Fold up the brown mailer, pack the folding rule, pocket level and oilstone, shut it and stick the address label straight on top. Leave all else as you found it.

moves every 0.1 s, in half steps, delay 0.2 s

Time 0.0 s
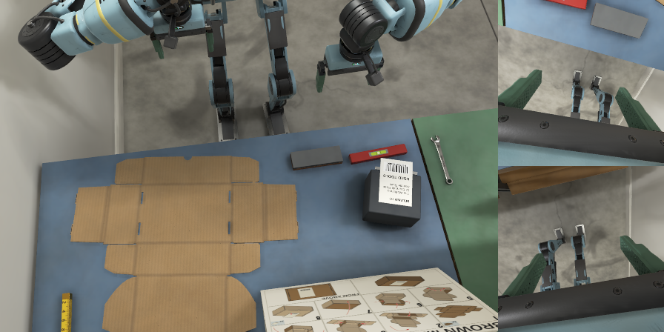C567 R455728423500600500401500487110e384701413 L549731398499600500401500485110e613685441

hold
B503502497
B512507490
B525513481
B537518472
B545523464
B551526459
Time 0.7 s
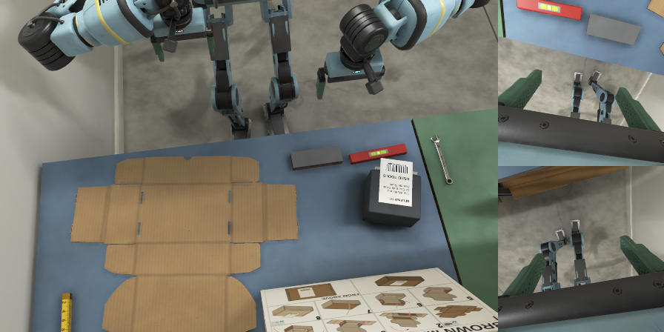C567 R457727419501600500400500491110e385701411 L549730390500600500401500489110e614685433

B554527457
B554527458
B551525460
B545522464
B536518471
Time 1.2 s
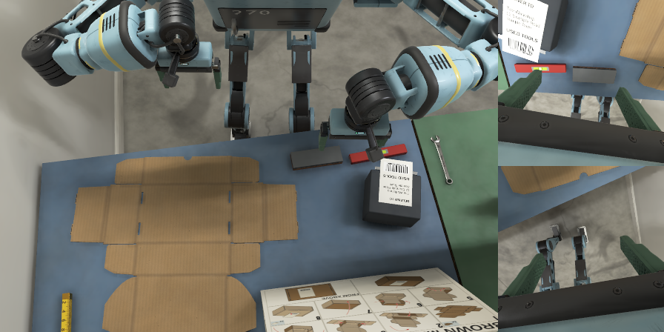C567 R460728397500600500400500506110e388701402 L547731354500600501400500505110e618685389

B525513480
B513507489
hold
hold
hold
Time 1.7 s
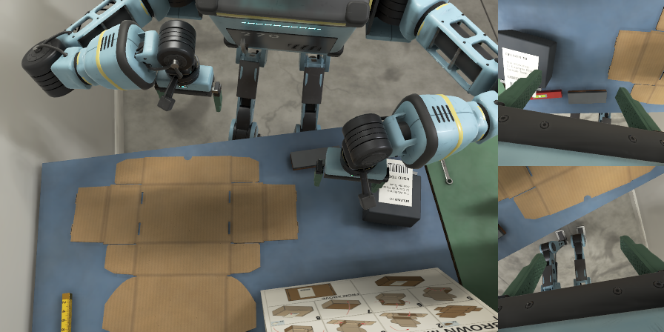C567 R461728385500600500401500515110e389701396 L544731336500600501401499513110e617685360

hold
hold
hold
hold
hold
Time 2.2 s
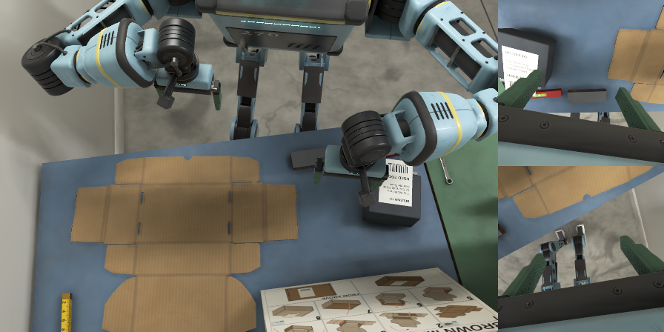C567 R460728386500600500401500514110e389701396 L544731337500600501401500513110e617685361

L498500501
L492500503501498504500
L484502508504494507500
L477502512508492510500e497498499
L468500517509488514500e497496499
L460498520511484515500e492500496
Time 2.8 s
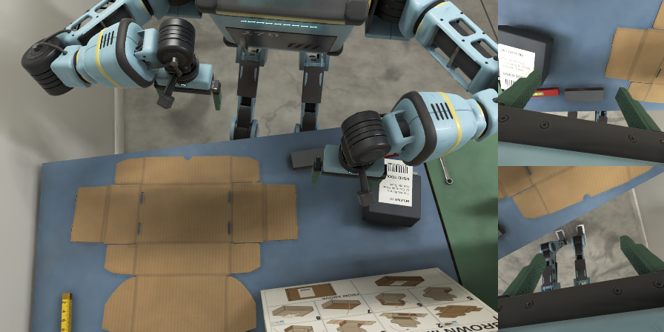C567 R460728386500600500401500514110e389701396 L542731338497600502401497511110e616686360

L453498524515482518500e490502495
L444494528518478521500e492498496
L438494534523474524500e490502495
L432486536527472525500e487502494
L429478539532468525500e487502494
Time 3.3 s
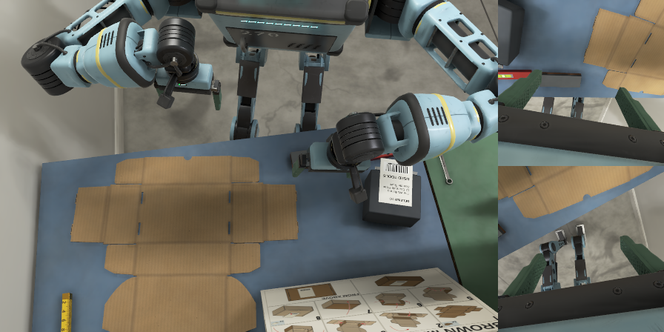C567 R460728386500600500401500515110e389701396 L530730343480597512402481494110e614685359

L425472540536464526500e487504494
L421464540543460526500e487504494
L418456538549458526500e483500493
L419450534555456524500e483500493
L419442528562452521500e480504492
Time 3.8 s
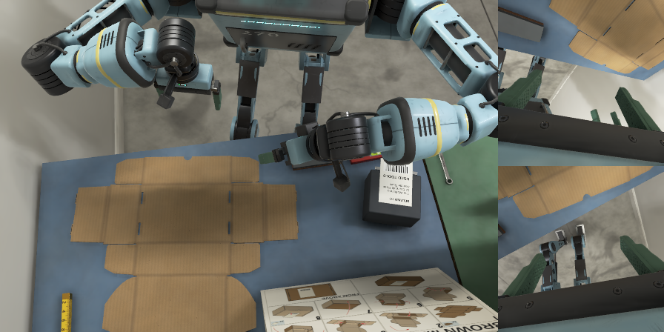C567 R460728386500600500401500514110e389701396 L512725353455584528415467460110e611686357

L419436521568450519500e480506492
L420428512573450517500e480506492
L424426500579450515500e483504493
L430428488585450513500e483508493
L436432473591452511500e478506493
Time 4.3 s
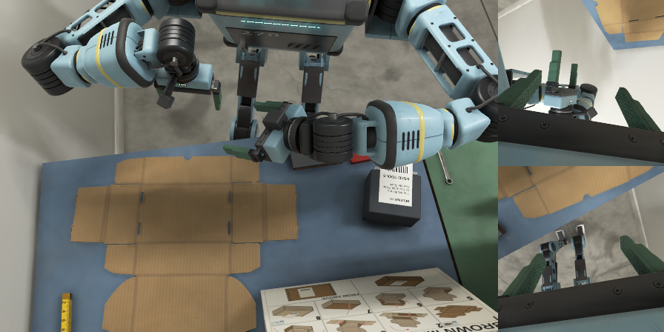C567 R460727386500600500401500515110e389701396 L487707360421547540453497412110e605686355

L442438460596452510500
L447446448600452508500
L453458438602452508500
L461474429604454507500
L469490422604454507500
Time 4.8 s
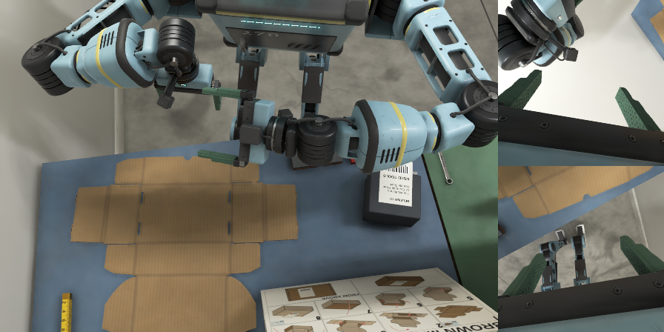C567 R460728386500600500401500515110e389701396 L470689352403509522491571430110e599687353

L477506419604452507500
L484520417606452506500
L491532417606450508500e471500495
L498542418603448510500e471502495
L503554429598448509500e469502496
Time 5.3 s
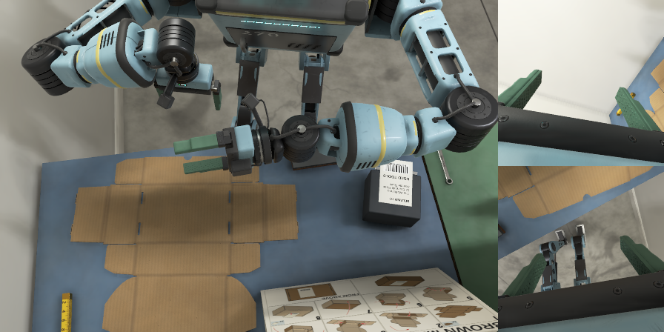C567 R460728386500600500401500515110e389701396 L462688330402501479496598521110e593689351

L510566444596450508500e469506496
L516572461592450505500e472504497
L520582478589448501500e470502498
L523580494582448498500e468498498
L529582509577450495500e472500499
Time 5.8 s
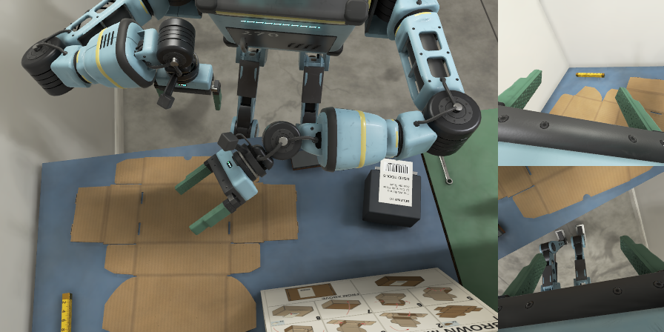C567 R460728386500600500401500514110e389701396 L463702314418526449465549580110e584690350

L529576524571452493500e472506499
L531570534566454490500e477506500
L531564542561458486500e475502500
L533552548554460484500e479500501
L532544550549462483500e479502501
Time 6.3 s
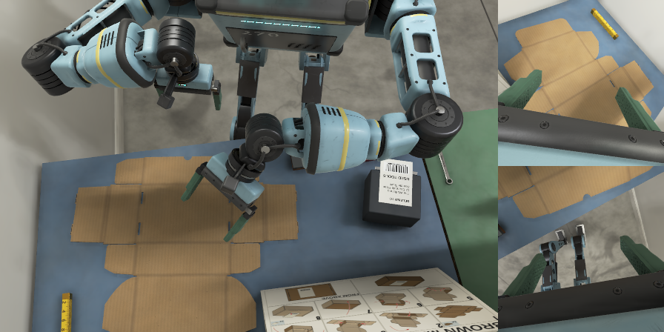C567 R460728386500600500401500514110e389701396 L471726317448571453424487564110e577691350

L530538551545466483500e479502501
L528528552538470483500
L527520550534474482500
L524516547530478481500
L522512539524482483500
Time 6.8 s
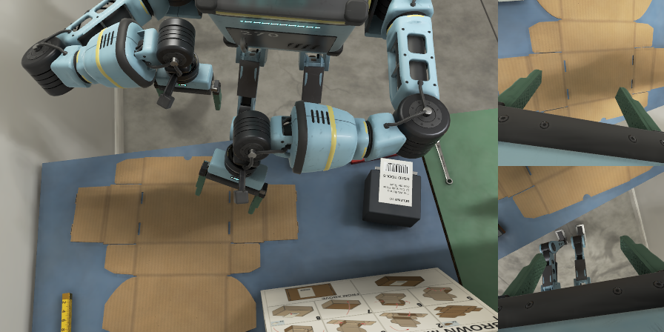C567 R460728386500600500401500515110e389701396 L480737331473594478406479525110e571691350

L520506533521484487500
L516504528515486489500
L512502521511490490500
L508502516508494493500
L505500509505498496500
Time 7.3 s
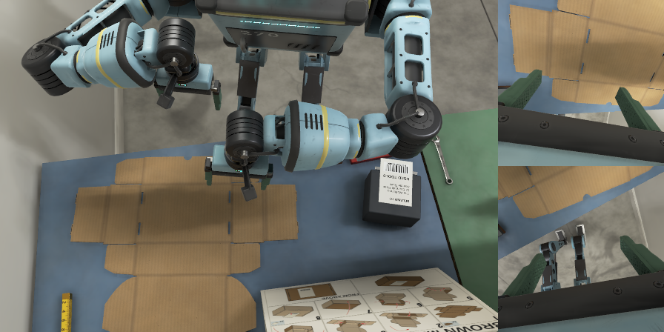C567 R460728386500600500401500514110e389701396 L486740342489599496401489505110e568692350

hold
L500500500
hold
hold
R473518458500498500494e474484530 L495510479500498500460
R446536417499496498489e455474555 L492518458501498502500
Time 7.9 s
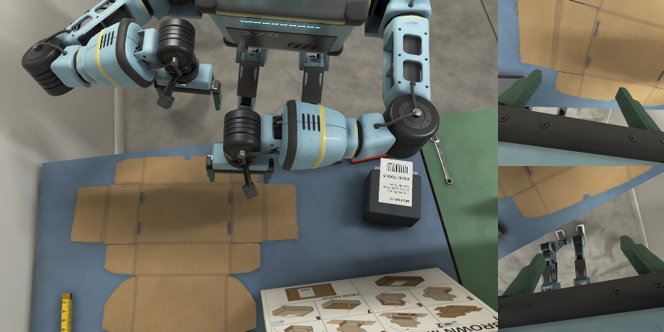C567 R460728386500600500401500514110e389701396 L487740344493600500400493502110e567692350

R432542400501496496500e462490551 L492522452503500501500
R432542400499494496494e479510532 L493524454
R435542402499494498500 L497524453501500502500
R435542402499494498494 L498522452
R434544400 L503526453
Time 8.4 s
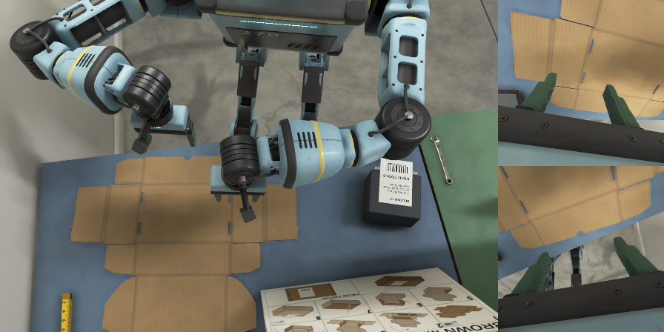C567 R446737364503600500401503511093e382699405 L485745334492600501400492501070e565695351

R434544400497496499494 L504526454
R437544401499494498500 L505526454
R436542399499494498495e523508469 L508526455
R434544400499494498500e530506463 L512528456497500499500
R435542402497496497494e536508456 L513528458
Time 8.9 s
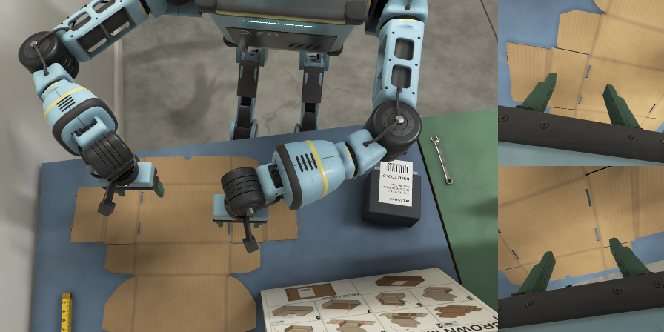C567 R428749337505600501400505506077e385704402 L486752321492600502400492501070e562699351

R443538412497496499500 L512526462
R450532420497496499500 L514522468
R461526435497496499500 L513518475499500498500
R480514467 L506510487
R495504491
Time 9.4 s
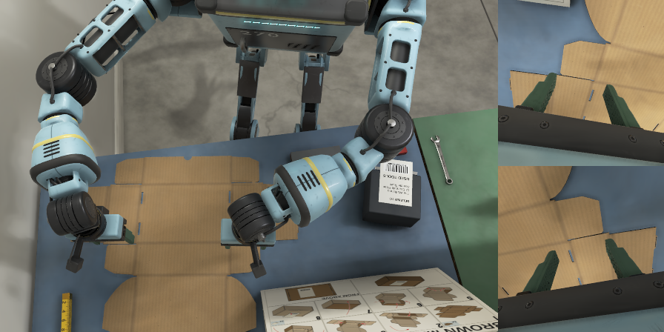C567 R412759313507600500400507502070e395706390 L490759310493600501400493501070e559702352

hold
L500498500
hold
R499502498 L499502498
R498526494 L503532497498498501500e503510501
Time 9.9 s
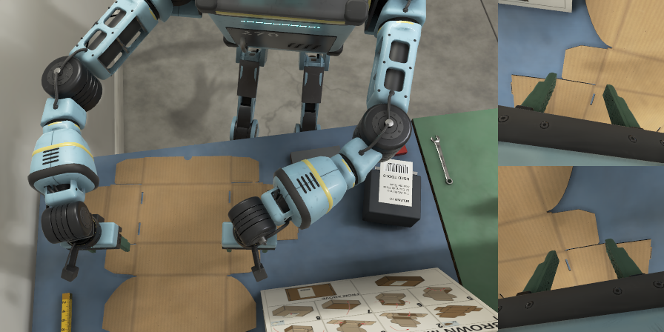C567 R410760311507600500400507501070e399707388 L491760310493600501400493501070e559702352

R498558488 L507568496e503528503
R502566489 L504574494
R507552496 L497556497
R508526499 L492528501500500500500
R509510501 L490510501
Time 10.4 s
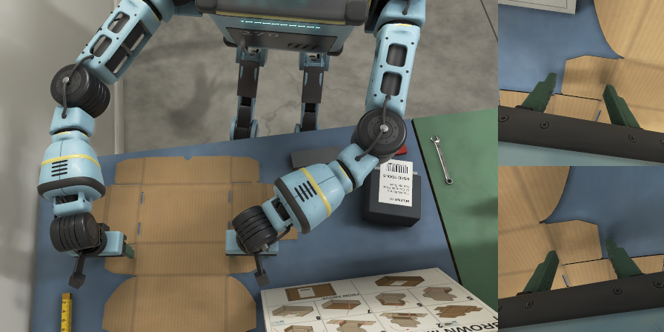C567 R410771309507600500400507501070e402711386 L491773308493600500400493500070e558707353

R510502499 L488506502
R510502499 L484506501
R508496499 L485500501
R504490499 L488492502
R506480498 L488482502
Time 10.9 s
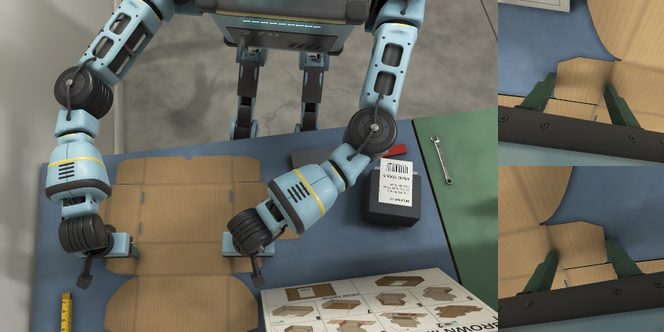C567 R413773309506600500400506501071e403712386 L490775308495600500400495500072e554709354

R510474499 L488474502
R515470499 L486470503
R519468500 L482466502
R523468499 L475466502
R523470499 L473468503
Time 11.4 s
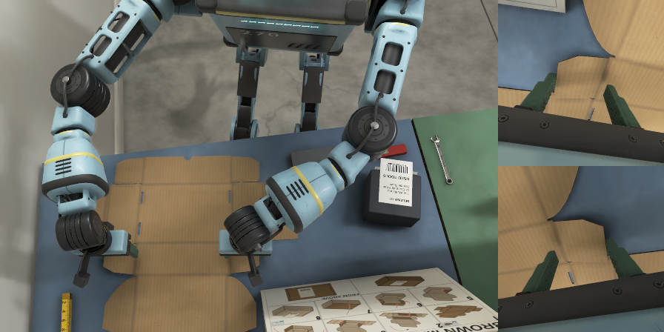C567 R413767309506600500400506502072e402710386 L488769308494600500400494500072e554707354

R508476497 L491474503
R483484499 L516484503
R466506499 L535506499
R464530500e499504503 L537530498e543510490
R479548501 L522548501
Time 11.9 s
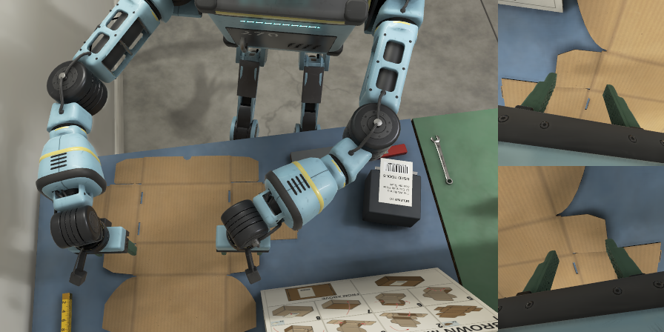C567 R414761309507600500400507501070e402708386 L487763309494600500400494500070e554704354

R496552499 L502550499
R515534499499500498500 L485534499501500504500
R528506501500500494495 L473506501501500508495
R532476500500500487500 L469476502499500511500
R532456500501500483494 L469456502499500515494
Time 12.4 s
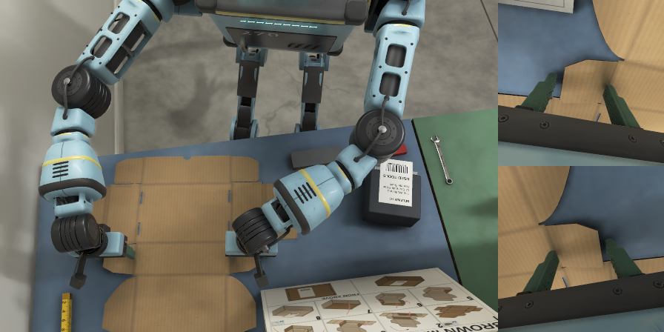C567 R411771309508600500400508501070e402711386 L490773308491600500400491500070e558709353

R548448498499498479500 L453446503500500523500
R564456497500498475487 L436452505501502527487
R561470498502500474500 L437468500500502525500
R552478499500500475495 L445480500500500525495
R551494502500500475500e501508502 L450494502500500525500
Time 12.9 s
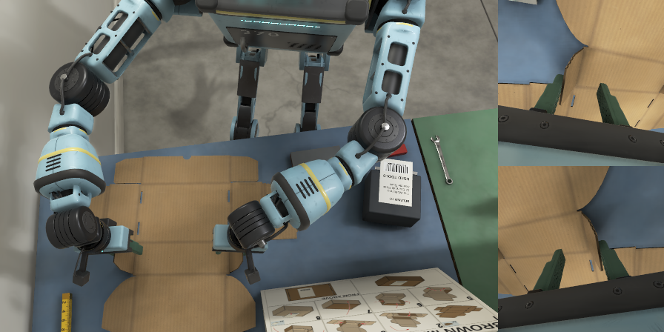C567 R422760309525597500403525501051e402709386 L479762309475597500403475500050e557706353

R549508500500500477494 L452508502500500523495
R542522498499500479500 L456524500500500519500e486518509
R535532499499500484500 L463532498501500516500
R525534500500500487500 L474534498500500513500
R517530501501500489500 L485530499499500511500
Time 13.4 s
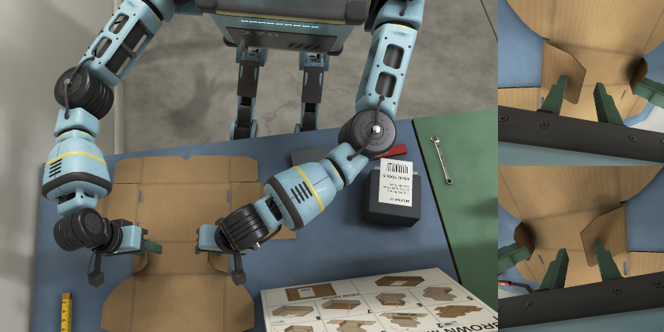C567 R434760309543590500410543501040e403713386 L467762309457590500410457500040e553710355

R508520499500500494500 L491518499
hold
hold
R477478501499500515515 L522478501499500485514
R456458502500500532530 L543460502499500471530
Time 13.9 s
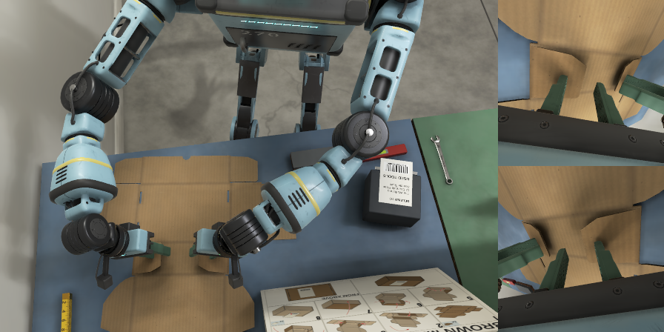C567 R438767309550587500413550501040e405717386 L463769309450587500413450500041e551714356

R449460513501500534500 L551462512499500466500
R453480529500500532500 L548482528502500468500
R457496548501500527500 L543496547501498472500
R462504568501500523500e445490550 L540504567500500477500e540486486
R468510585504500518500 L537510585500500481500
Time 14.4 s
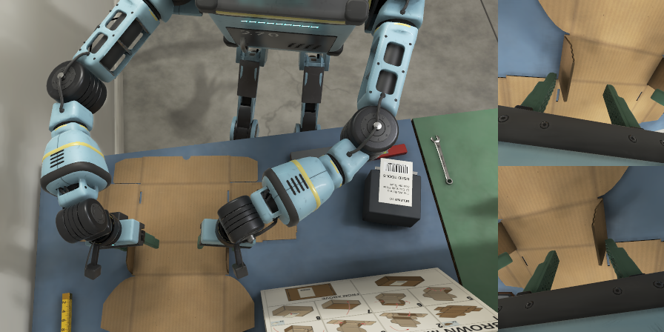C567 R427759313526597499403526501070e400711388 L474761313474597500403474500070e553706354

R471512594506500513500 L532514595500500487500
R471518601509498508500 L531520597501500491500
R471518601511498507500 L531520597501500491500e534506495
R471520601515500506500 L532520599502500493500e528504497
R471520601515500506500 L533522597502500493500e523506499
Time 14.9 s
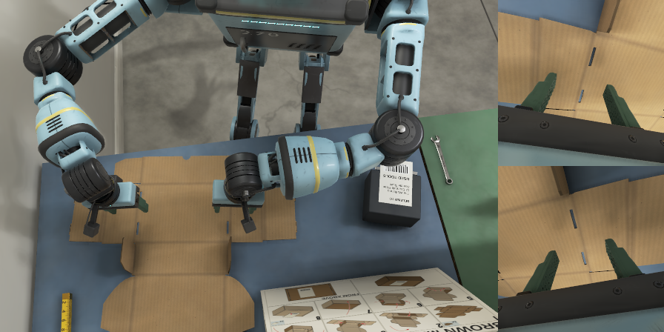C567 R419762335513599503401513501070e384710405 L483764334486599499401486500070e565706351

R471518601514500504500 L532522595
R473518594514498504500 L528520590503500495500
R483510556510498503500 L517512557
R496504518504500501500
hold
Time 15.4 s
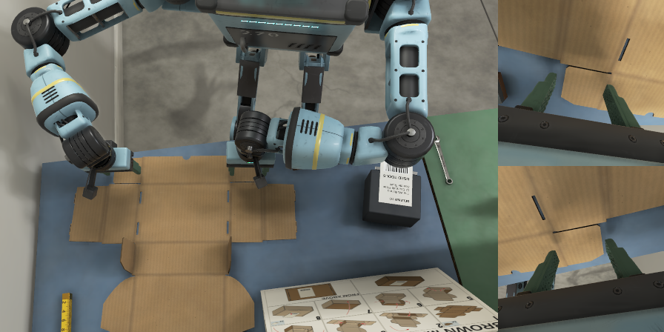C567 R411768362507599515400507502070e375709423 L491770360492600500400492500070e572708351

hold
L500500500
hold
R501512502 L496510501
R501532504500504500500 L488528502500498500500
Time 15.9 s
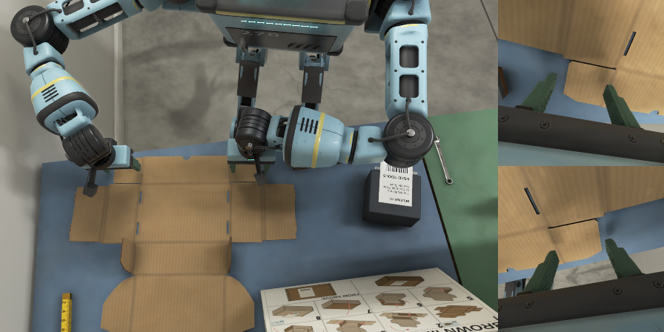C567 R410768364507598517400507502070e374709425 L492770363493600500400493500070e572709351

R502534506 L484530503500496500500
R505518503500502500500 L486516503
R508504499 L488508502
R513504500 L484508501
R513500500e501494496 L482504502
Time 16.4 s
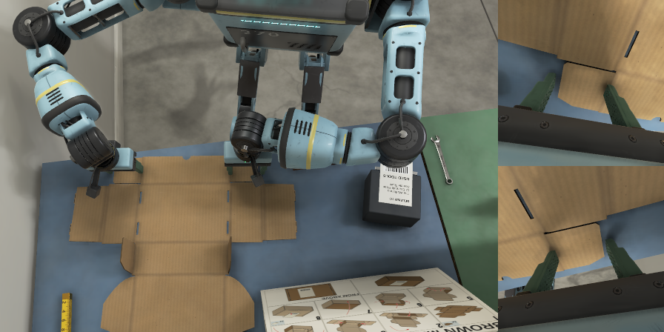C567 R411773365507598517400506504071e374710425 L490774363495600500400495498072e569711352

R508494499 L485496501
R506484498 L487488500
R510476499 L489478499
R513472500 L490470501
R511470501 L490468501
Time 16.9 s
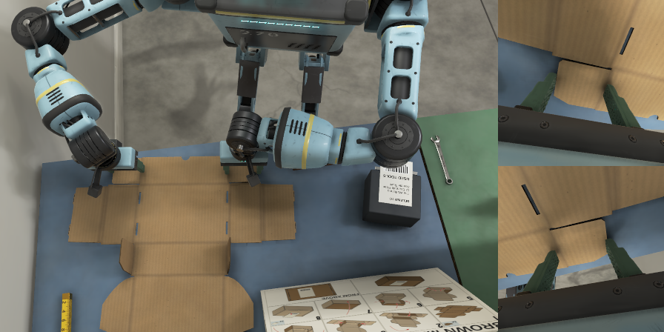C567 R413771365507598517400506504070e374709424 L487773363494600500400494498071e567711352

R513468500 L487468500
R515470499 L485470499e485478499
R504474499 L496474499
R481478500 L517480501
R466498501 L534498499
